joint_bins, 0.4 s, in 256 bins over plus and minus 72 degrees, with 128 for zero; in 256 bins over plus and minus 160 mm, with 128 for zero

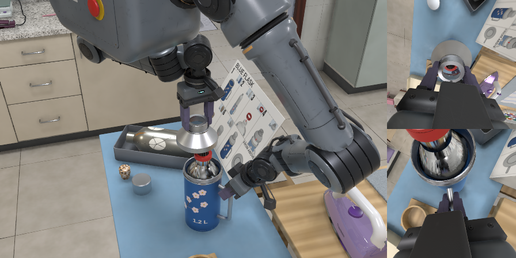R joints 12 44 -71 92 -36 -11 3, 204 -108 163, -11 57 -82, 98 18 -1, 13. L joints 11 20 -81 122 46 -109 111, 197 8 351, 0 1 -100, 96 -28 0, 57. Torso joints 780. Base. Camera -444 -719 1030, 53 61 -59, 75 -66 -1

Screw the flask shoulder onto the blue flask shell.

128 128 128 128 128 128 128 1 129 120 124 121 129 129 140 116 128 128 128 128
